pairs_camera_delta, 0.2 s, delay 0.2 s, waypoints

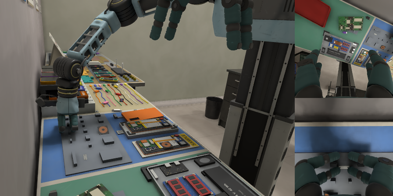R -273 117 706, -14 95 30, -41 -33 85, 14, tips 19 -15 109, 19 15 109, -19 15 108, -19 -15 108. L 73 -93 308, -7 94 32, -70 -28 66, 112, tips 19 66 131, 19 -66 131, -19 -66 131, -19 66 131. Base. Camera 356, 7 -94 -32

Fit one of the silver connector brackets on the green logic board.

R: position x=+0 y=+1 z=+0 rotation rx=+0.0 ry=+0.0 rz=+0.1 grip=-5 thumb thumb_x=+0 thumb_y=+2 thumb_z=-2 index index_x=+0 index_y=-3 index_z=-2 middle middle_x=+0 middle_y=-3 middle_z=-2 ring ring_x=+0 ring_y=+3 ring_z=-2 | L: position x=+0 y=+0 z=+0 rotation rx=+0.0 ry=+0.0 rz=+0.1 | base forward=+1 left=+0 turn_left=+0.0
